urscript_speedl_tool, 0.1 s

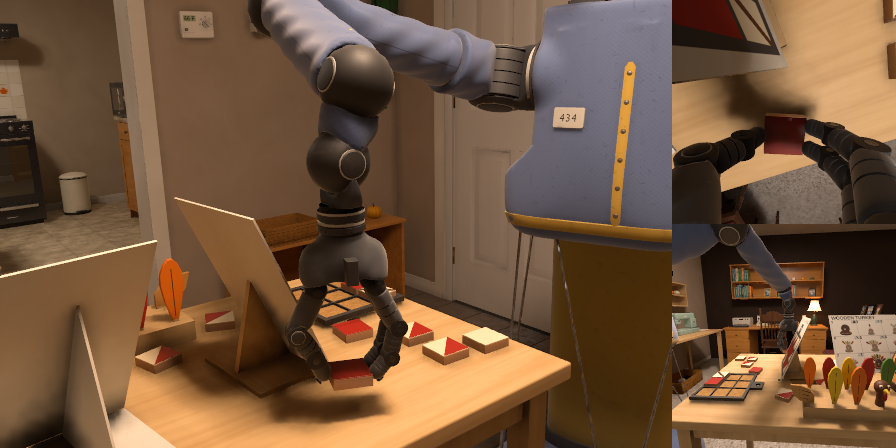R 0 366 747, 1 100 0, 97 -1 22, 46, tips 0 -34 176, 15 34 178, -15 34 178. Camera 435, -1 23 97, 100 4 0

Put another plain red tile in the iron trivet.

speedl(in_tool([0.149, 0.188, -0.045, 0.00, 0.00, 0.00]), a=5)
rq_move(203)
set_thumb([0.000, 0.000, 0.000])
set_index([0.000, 0.000, 0.000])
set_middle([0.000, 0.000, 0.000])
